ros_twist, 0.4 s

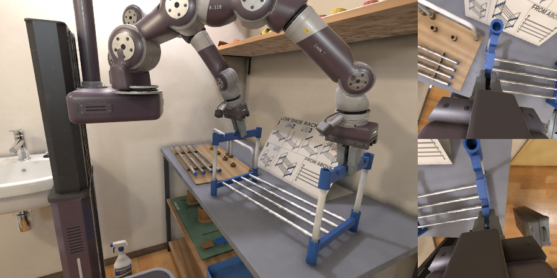R 524 -498 234, 20 4 -98, 20 -98 0, 13. L 462 -92 240, 37 8 -92, 20 -98 0, 13. Base. Camera -12 -841 446, 39 88 -26, 92 -40 2

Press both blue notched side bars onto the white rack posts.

right_twist: {linear: {x: -0.002, y: 0.001, z: 0.002}, angular: {x: 0.00, y: 0.00, z: 0.00}}
right_gripper: {position: 0.000}
left_twist: {linear: {x: -0.003, y: 0.002, z: 0.002}, angular: {x: 0.00, y: 0.00, z: 0.00}}
left_gripper: {position: 0.000}
cmd_vel: {linear: {x: 0.000, y: 0.000}, angular: {z: 0.000}}
